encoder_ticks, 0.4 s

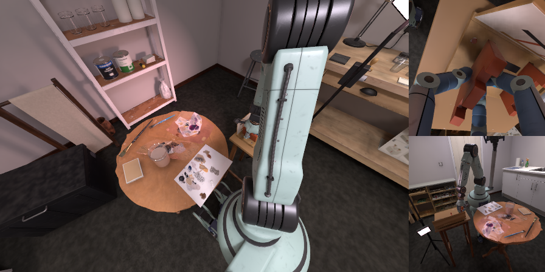R joints 57 21 133 19 11 17, 166 -348 32, 2 -20 -98, -2 -98 20, 6, tips 0 -14 145, 6 8 142, -5 8 142. Torso joints 166. Base. Head -45 55. Camera 31 159 665, 41 -40 -82, -71 -71 0
2694,2283,3560,2264,2169,2244,6,0,-14,145,6,8,142,-5,8,142,166,0,0,2048,1536,2675

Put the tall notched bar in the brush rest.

2750,2336,3451,2314,2368,2151,8,0,8,133,-12,-7,127,12,-7,127,166,0,0,2048,1537,2674
